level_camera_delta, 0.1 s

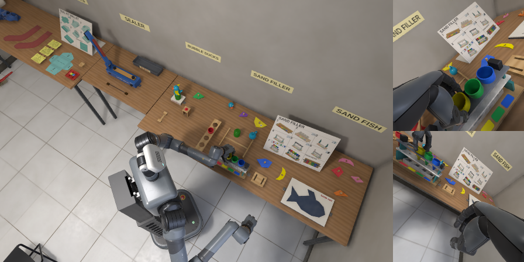R 224 1647 217, -1 100 0, 68 1 73, 22, tips 17 27 123, 25 66 125, 6 66 125, -13 40 67. L 144 1659 663, 5 100 -3, -73 1 -68, 38, tips 16 -18 123, 26 -73 125, 6 -73 124, -14 -42 57. Base. Camera 1798, -4 89 46, 100 5 0

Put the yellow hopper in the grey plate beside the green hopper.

R500500500t500500500i500500500m500500500r500500500 L499502500500500501502t500500500i500498500m500498500r500501501
